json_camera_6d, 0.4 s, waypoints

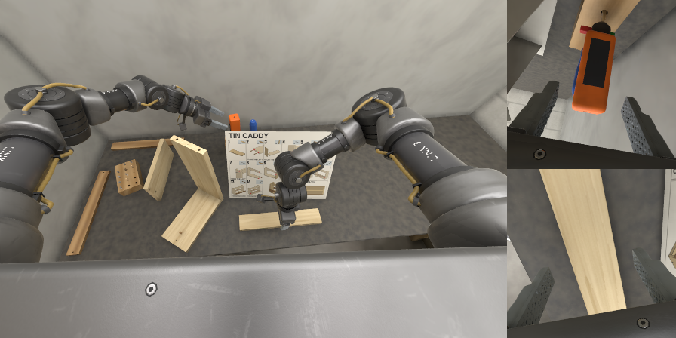R 107 177 710, 0 53 85, -8 -85 53, 86. L -128 -200 760, 74 17 66, -25 -83 50, 68. Base. Camera 763, 0 -53 -85
{"right": {"position": [0.107, 0.177, 0.710], "rotation": [-0.997, 0.066, -0.042, -0.078, -0.846, 0.527], "gripper": 0.086}, "left": {"position": [-0.128, -0.200, 0.760], "rotation": [-0.627, 0.534, 0.567, -0.254, -0.828, 0.499], "gripper": 0.068}, "base": [0.000, 0.000, 0.000]}

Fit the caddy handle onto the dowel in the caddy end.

{"right": {"position": [0.107, 0.205, 0.753], "rotation": [-0.996, 0.074, -0.047, -0.088, -0.845, 0.527], "gripper": 0.086}, "left": {"position": [-0.128, -0.200, 0.760], "rotation": [-0.627, 0.534, 0.567, -0.254, -0.828, 0.499], "gripper": 0.068}, "base": [0.000, 0.000, 0.000]}
